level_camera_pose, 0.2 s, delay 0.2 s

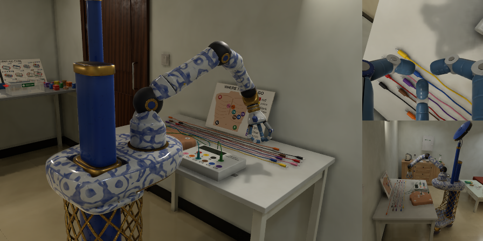R 398 496 1392, 29 91 -30, -64 42 65, 23, tips 0 -20 133, 17 10 133, -17 9 133. Base. Camera 614, 1 28 96, 100 -3 0
R599624598529591470436542565023t500500500i500500500m500500500 B500500500

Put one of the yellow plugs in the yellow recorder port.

R615637603539583460442556559024t500499500
